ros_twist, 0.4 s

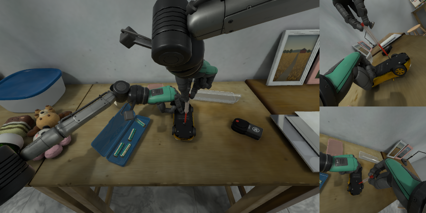R 532 -39 182, 8 -5 -100, 86 -50 10, 3, tips 15 38 125, 24 57 125, 6 55 125, -10 43 56, -22 42 51. L 605 -30 51, 11 -58 -81, -12 80 -59, 0, tips 21 -44 80, 17 -50 125, 6 -44 75, -10 -40 66, -22 -38 60. Base. Head 5 25. Camera 223 8 416, 74 7 -67, 8 -100 -2

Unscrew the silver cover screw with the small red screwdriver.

right_twist: {linear: {x: 0.004, y: 0.014, z: -0.002}, angular: {x: -0.01, y: 0.00, z: -1.28}}
right_gripper: {position: 0.000}
right_thumb: {thumb_x: 0.000, thumb_y: 0.000, thumb_z: 0.000}
right_index: {index_x: 0.000, index_y: 0.000, index_z: 0.000}
right_middle: {middle_x: 0.000, middle_y: 0.000, middle_z: 0.000}
right_ring: {ring_x: 0.000, ring_y: 0.000, ring_z: 0.000}
right_little: {little_x: 0.000, little_y: 0.000, little_z: 0.000}
left_twist: {linear: {x: 0.000, y: 0.000, z: 0.000}, angular: {x: 0.00, y: 0.00, z: 0.00}}
left_gripper: {position: 0.000}
left_thumb: {thumb_x: 0.000, thumb_y: 0.000, thumb_z: 0.000}
left_index: {index_x: 0.000, index_y: 0.000, index_z: 0.000}
left_middle: {middle_x: 0.000, middle_y: 0.000, middle_z: 0.000}
left_ring: {ring_x: 0.000, ring_y: 0.000, ring_z: 0.000}
left_little: {little_x: 0.000, little_y: 0.000, little_z: 0.000}
cmd_vel: {linear: {x: 0.000, y: 0.000}, angular: {z: 0.000}}
head: {pan: 0.00, tilt: 0.00}
